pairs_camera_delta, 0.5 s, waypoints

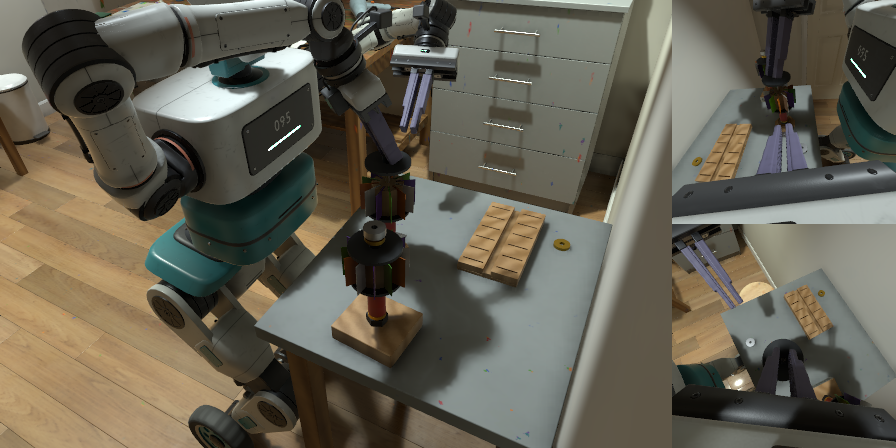R 89 -120 851, 45 59 67, 39 55 -74, 17. L 142 -191 993, -26 93 -27, -93 -17 32, 8. Base. Camera 652, -7 -79 -61

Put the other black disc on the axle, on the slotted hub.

R: position x=-1 y=+6 z=+4 rotation rx=+0.7 ry=+1.3 rz=-1.9 grip=-17 | L: position x=+0 y=+1 z=+0 grip=+1 | base forward=+0 left=+0 turn_left=+0.0
